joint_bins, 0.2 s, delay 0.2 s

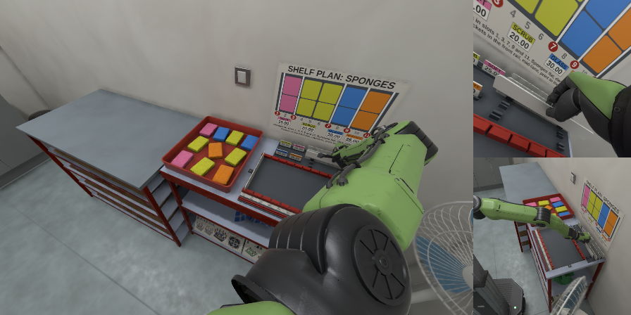R joints -63 81 59 -24 144, 155 -827 87, 2 -31 -95, 21 -93 31, 0, tips 15 39 124, 24 52 125, 6 53 125, -10 42 57. Torso joints 821. Base. Head -49 46. Camera 104 -61 723, 46 -52 -72, -75 -66 0

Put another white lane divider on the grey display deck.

132 126 133 114 125 0 128 128 128 128 128 128 128 128 128 128 128 128 128 128 128 128 128 128
